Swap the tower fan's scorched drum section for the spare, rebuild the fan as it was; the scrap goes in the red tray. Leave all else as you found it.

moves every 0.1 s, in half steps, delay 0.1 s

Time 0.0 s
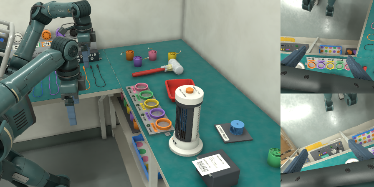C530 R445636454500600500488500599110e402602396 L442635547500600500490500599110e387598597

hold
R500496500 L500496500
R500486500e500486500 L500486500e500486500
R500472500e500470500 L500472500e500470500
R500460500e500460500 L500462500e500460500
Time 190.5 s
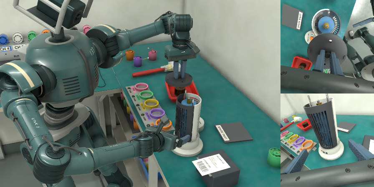C530 R529679483554534577582500443110e440639400 L538641514499600500404500473015e535610586

L540524438
L528526463
L515518486
L505506496
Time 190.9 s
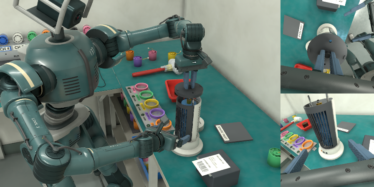C530 R529679484554534577582500443110e440639400 L544646504500600500404500474015e538611577

hold
hold
L502510501
L502518501
L500520500
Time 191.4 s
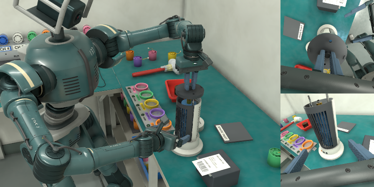C530 R529679483554534577582500443110e440639400 L544647504500600500404500474015e538612577

L500518500
L500516500
L500514500
L500508500
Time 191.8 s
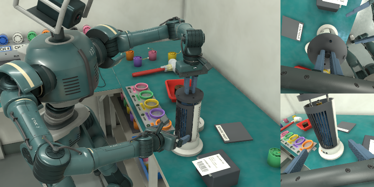C530 R529679483554534577582500443110e440639400 L544651504500600500404500474015e538613578

hold
hold
L498502499
L499504497
L501504498
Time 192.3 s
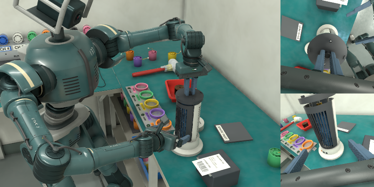C530 R529679483554534577582500443110e440639400 L544652504500600500404500474015e538613578

L503504499
L502502501
L499502502
L497502501
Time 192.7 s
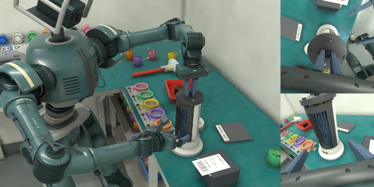C530 R529679483554534577582500443110e440639400 L544653504500600500404500473015e538614578

L497500498
L499500497
L501502498
L501510498
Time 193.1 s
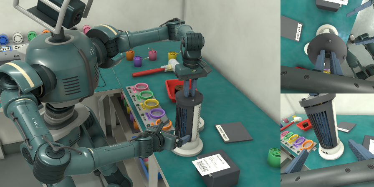C530 R529679484554534577582500443110e440639400 L544653504500600500404500473015e538614578

L500516500
hold
L500502500
hold
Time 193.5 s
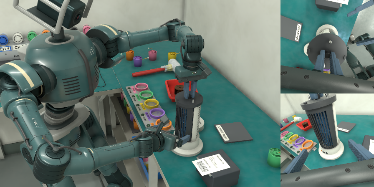C530 R529679484554534577582500443110e440639400 L544655504500600500404500474015e538615578

hold
L500502500500500500513
hold
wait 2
L500488500
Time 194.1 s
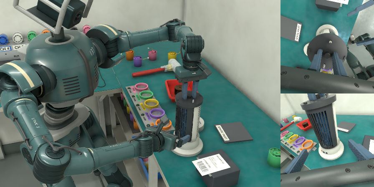C530 R529679483554534577582500443110e440639400 L544655504500600500404500474028e538615578

L500470500e499480494
R505508506499500502500 L504458508
R512522518496500502500 L513456524
R520538528492500504500 L529462547
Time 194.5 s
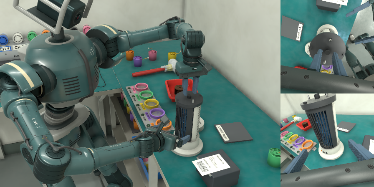C530 R530680484553535577582500443110e442639402 L545649505500600500404500474028e537611579

R525550534490502508500 L540470572
R527552538490502508500 L547482586
R530550540490500508500 L551496591
R529548542 L551518588
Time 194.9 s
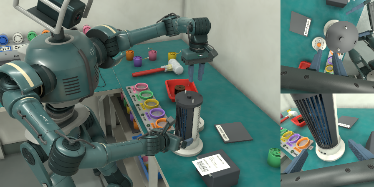C530 R535691492552543574582500443110e452639411 L554643521500600499404500474028e532612592

R531544543496500502500 L547542583
R527536538 L535566565501502498506
R522524532 L524588543
R516512523 L512600518
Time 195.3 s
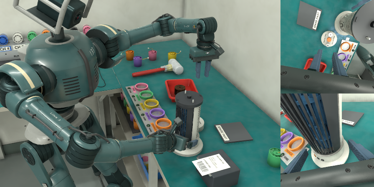C530 R542699501551546573582500443110e458645421 L563654537500600500403500474033e527618602

R515506520 L501606498
R514504519 L493606485
R514504519 L488604475500502500500e510514490
R510502514 L483600469
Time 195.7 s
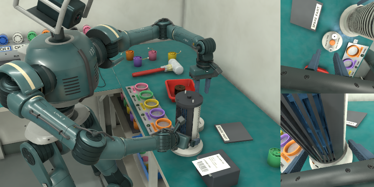C530 R545701506551546573582500443110e461646425 L563677536500600500403500475034e527622602

R505500506 L481592465
R502500501500500500492 L481580468
L487558476
L493534485
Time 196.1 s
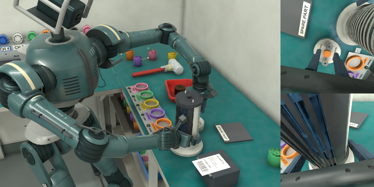C530 R546701507551546573582501443107e462647426 L559696529500600500403500475034e530627597

L499514494
R501500498500502500492 L498502499
hold
hold
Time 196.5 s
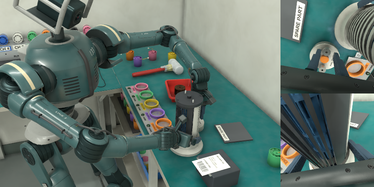C530 R546701507551546573582501443107e462647426 L558699527500600500403500475034e530627596

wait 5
R502500497
hold
hold
L501516506
L502530508503502499500
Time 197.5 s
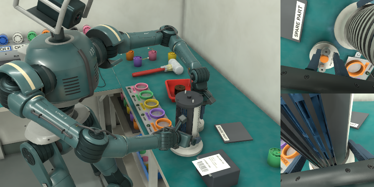C530 R546701507551546573582501443107e462647426 L559700528500600500403500475034e530628596

L502534508
L501528503500500500487
L500518500
hold
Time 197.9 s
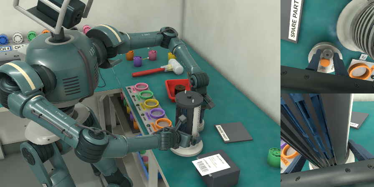C530 R546701507551546573582501443107e462647426 L559706529500600500403500475024e530629596

hold
L500496500
L500482500
L500466500
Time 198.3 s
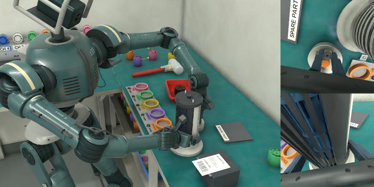C530 R546701507551546573582501443107e462647426 L559705529500600500403500475023e530629596

L503460507
L506458516
L511446534
L514434551500498500500
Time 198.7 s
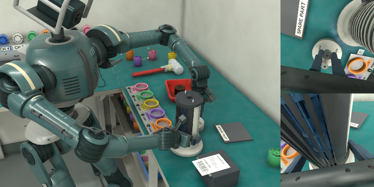C530 R546701507551546573582501443107e462647426 L560695533500600500403500475023e528626600

L513422558500482500500
L513416555499460502500
L509410550500432500500
L505406542502412501500
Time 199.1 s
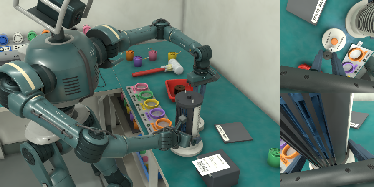C530 R546701507551546573582501443107e462647426 L563676545500600500414500448023e521622609

L496404524502404501500
L488402504500402500500
Re500500500 L475410476501400498500e512478486
L466422450503400499500
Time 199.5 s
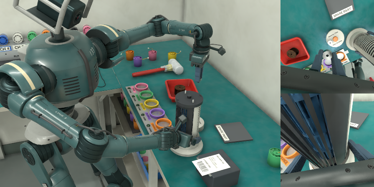C530 R546701507551546573582501443107e461647426 L560656546500600500471500404023e521619609

L458440430502402501500
L455460418500402500500
L455474411500400500500
L454484408500402500500e537476436
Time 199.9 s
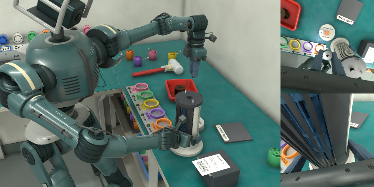C530 R546701507551546573582501443107e461647427 L550646530500600500543500410023e529614598

L457494407500412500500e534476433
L460500414500426500500e529480437
L467506431500452500500
L480508455498480499500
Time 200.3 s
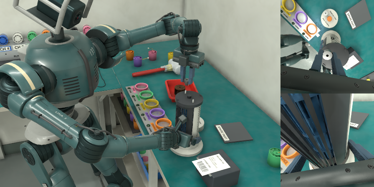C530 R546701507551546573582501443107e461647426 L541645512500600500583500444023e535610585

L490506479
L497502493499498502500
hold
hold
